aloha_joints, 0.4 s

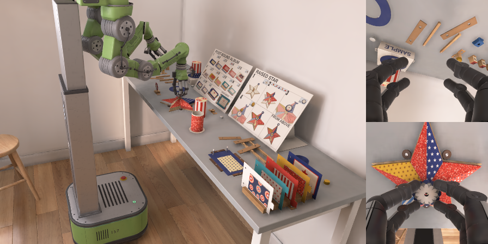R joints -25 -13 72 46 131 134 -117, 472 -16 75, -1 0 -100, 4 -100 0, 18, tips 19 -16 145, 18 17 146, -18 18 146, -18 -19 146. L joints 24 -26 60 95 142 115 55, 495 382 184, 52 22 -82, -45 89 -4, 56, tips 18 36 147, 18 -36 147, -18 -35 147, -18 36 147. Torso joints 714. Base. Camera -256 -1632 763, 38 81 -44, 91 -41 4
[0.424, -0.454, 1.043, 1.660, 2.481, 2.015, 0.959, 0.45, 0.018, 0.036, 0.147, 0.018, -0.036, 0.147, -0.018, -0.035, 0.147, -0.018, 0.036, 0.147, -0.433, -0.220, 1.259, 0.798, 2.282, 2.330, -2.034, 0.14, 0.019, -0.016, 0.145, 0.018, 0.017, 0.146, -0.018, 0.018, 0.146, -0.018, -0.019, 0.146, 0.714, 0.000, 0.000, 0.000]

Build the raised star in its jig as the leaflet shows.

[0.425, -0.454, 1.042, 1.659, 2.481, 2.015, 0.959, 0.45, 0.018, 0.036, 0.147, 0.018, -0.036, 0.147, -0.018, -0.035, 0.147, -0.018, 0.036, 0.147, -0.431, -0.216, 1.231, 0.810, 2.307, 2.298, -2.022, 0.02, 0.019, -0.012, 0.144, 0.018, 0.007, 0.143, -0.018, 0.009, 0.143, -0.018, -0.008, 0.142, 0.714, 0.000, 0.000, 0.000]
